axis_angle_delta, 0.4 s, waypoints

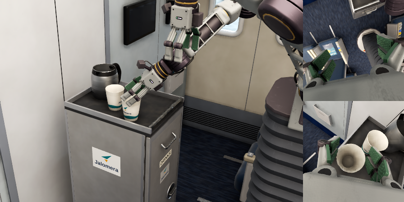R 678 170 1108, 67 28 -68, 38 -92 -1, 77. L 435 264 1347, 0 0 -100, 0 -100 0, 112. Camera 49 1181 1710, 41 -78 -47, -88 -48 3

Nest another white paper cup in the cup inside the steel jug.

right position: 0.0 0.0 1.4; gripper: 7.2
left position: 0.0 0.0 0.0; rotation: 0.68 -0.73 -0.06 0.1
